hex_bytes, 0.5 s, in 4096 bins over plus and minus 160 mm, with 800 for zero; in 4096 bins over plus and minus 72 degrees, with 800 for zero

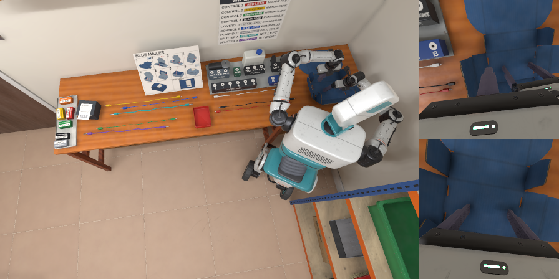R 880 1400 851, -3 96 27, 99 0 13, 110. L 742 1296 865, 10 99 8, 98 -11 13, 0. Base. Camera 2217, 0 95 32, 100 0 0

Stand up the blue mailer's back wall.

800800800800800800241D0D80E88E88E889815FFF800800800
